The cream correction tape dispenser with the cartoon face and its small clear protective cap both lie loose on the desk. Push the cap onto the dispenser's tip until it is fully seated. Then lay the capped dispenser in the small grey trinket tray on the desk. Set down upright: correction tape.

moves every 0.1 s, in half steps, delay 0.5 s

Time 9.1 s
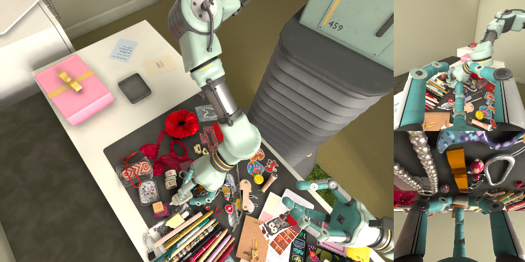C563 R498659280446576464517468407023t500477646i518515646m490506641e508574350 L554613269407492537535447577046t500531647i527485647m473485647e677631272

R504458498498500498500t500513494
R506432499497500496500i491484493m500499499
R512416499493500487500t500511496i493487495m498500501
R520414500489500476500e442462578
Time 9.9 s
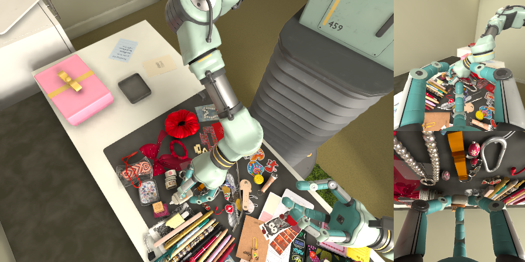C563 R499652280448577463516467407023t500476646i521513646m491506641e507570351 L554613269407492537535447577046t500531647i527485647m473485647e677631272

R532458502479500455500 L502504498
R530462502479500455500 L500504500
R532462502479500455500 L494504503
R532464502481500455500 L489504505
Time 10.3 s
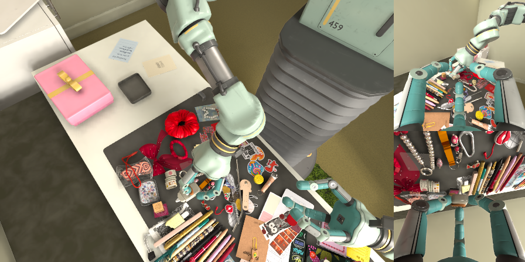C563 R503639281462582457509457410025t500476646i521513646m490506642e502563358 L554613269407492537535447577046t500531647i527485647m473485647e677631272

R532462502481500457500 L483502506
R532464502481500457500 L479502508
R532464502479500457500 L475502509
R532464502479500455500 L471502511
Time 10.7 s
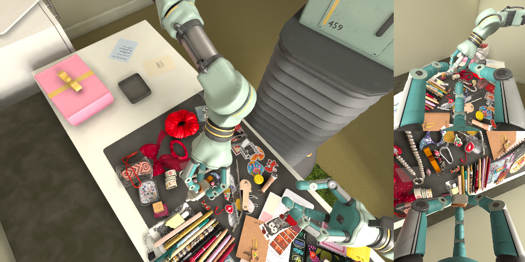C563 R508632281483583447496446416025t500476646i521513646m490506642e495564369 L554613269407492537535447577046t500531647i527485647m473485647e677631272

R534464502479500455500 L468502512
R534464502481500455500 L468502512
R536464502481500457500 L469502510
R536466502481500457500 L473502509
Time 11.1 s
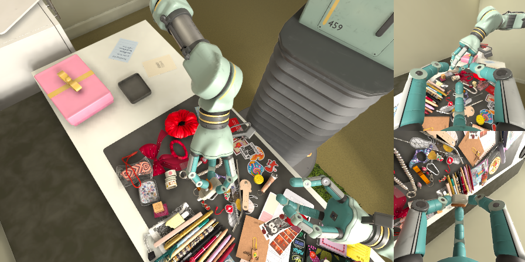C563 R513625281503579438482440422025t500476646i521513646m490506642e491568377 L551613271407492537535447577046t500531647i527485647m473485647e675631272

R536468502481500457500 L475502509
R534470502482500462500 L481502508
R530474502486500468500 L483502506
R526480501489500475500 L490504503
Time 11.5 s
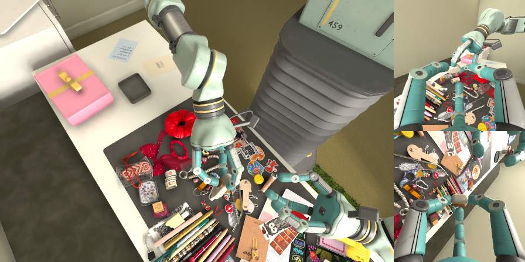C563 R518619281522568430466438430025t500476646i521513646m490506642e488574384 L545612273407492537535447577046t500531647i527485647m473485647e670632271

R522488501492500483500 L494504501
L498504498
hold
hold
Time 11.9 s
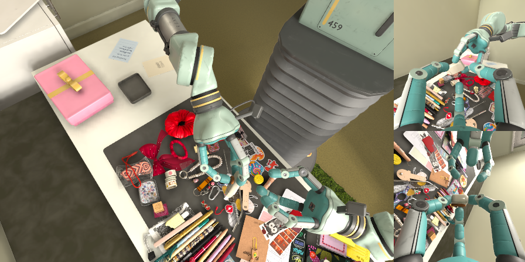C563 R523613281536553423451440436025t500476646i521513646m490506642e487581389 L540612275407492537535447577046t500531647i527485647m473485647e666632271

hold
hold
hold
L504506497
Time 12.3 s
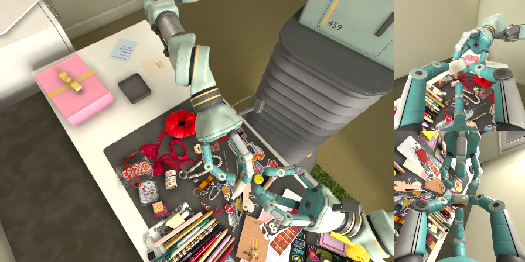C563 R525610281540546421446442439025t500476646i521513646m490506642e487585391 L539612275407492537535447577046t500531647i527485647m473485647e664632270

R510504501 L506508497
hold
hold
R510502501
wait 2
L500504498
L492504501502500498500
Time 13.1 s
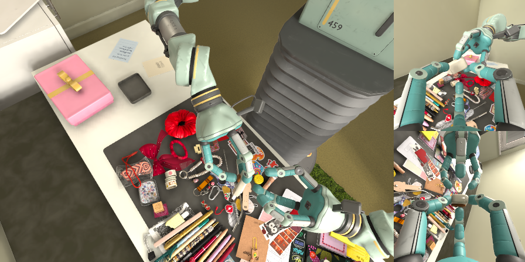C563 R526610281541546421446442439025t500476646i521513646m490506642e487585391 L539612275407492537535447577046t500531647i527485647m473485647e665632271

L479502506506500497500
L466500512507500495500
L458500515507500495500
L462500516
L471502511
L485502504
hold
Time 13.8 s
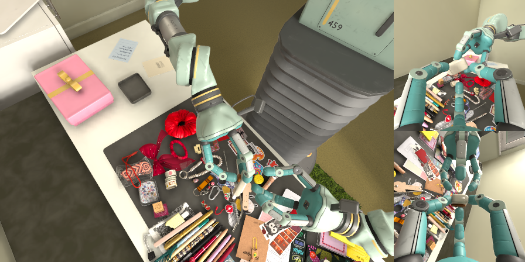C563 R526610281541546421446442439025t500476646i521513646m490506642e487585392 L538612276407493537534446577046t500531647i527485647m473485647e663632270

hold
hold
Lt500492500i493504500m507504500
Lt500497499i496502499m504502499
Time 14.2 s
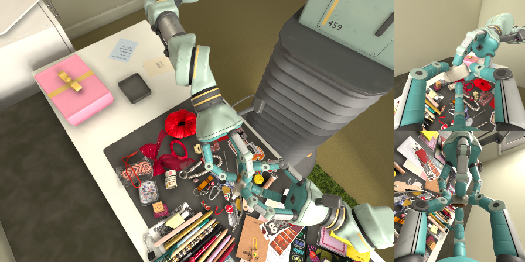C563 R526610281541546421446442439025t500476646i521513646m490506642e487585392 L531611278407494536533443575046t500531647i527485647m473485647e658631269

Lt500487495i483510493m517510493
Lt500498499i497502499m503502499
Lt500486495i483510492m517510492
Lt500476489i470516482m530516482
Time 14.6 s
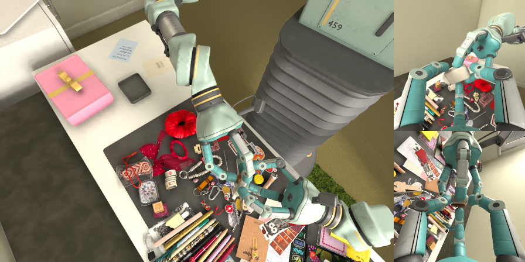C563 R526610281541546421446442439025t500476646i521513646m490506642e487585391 L530611279407494536533443575046t500531647i527485647m473485647e657631269

Lt500470484i464520474m536520474
L502504496
hold
Rt500514495i488483492m504498498
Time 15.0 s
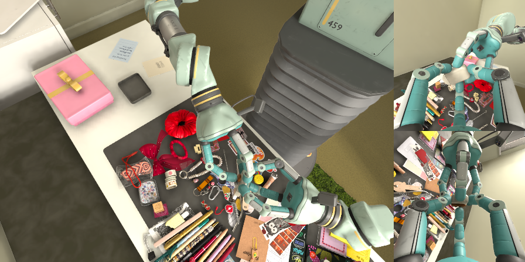C563 R526610281541546421446442439025t500476646i521513646m490506642e487585391 L530611279407494536533443575036t500526645i522488646m478488646e657631269

Rt500512496i491485494m501500500
Rt500513495i489484493m502499499
Rt500511496i491486494m498501501
Rt500510496
Rt500507497i493492496
Rt500503499i498497499m501500500
Rt500499500i501500500m501500499
Rt500498500i502500500m499501500
Rt500497500i503501500m497501500
Rt500496500i504501500m496502501
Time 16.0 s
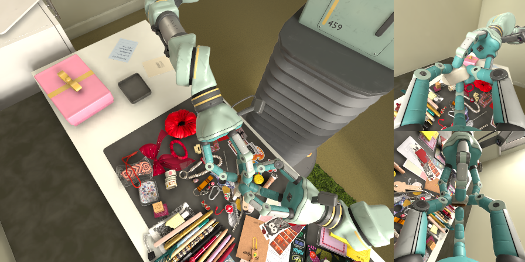C563 R526610281541546421446442439025t500476646i522514646m490506642e487585391 L530611279407494536533443575031t500523645i521489645m479489645e657631269

Rt500492500i507503500m486508503
Rt500494500i505502500m485509504
Ri503501500m486508504
hold
Rm496502501 Lt500473485i464519474m536518474
Rm498501501
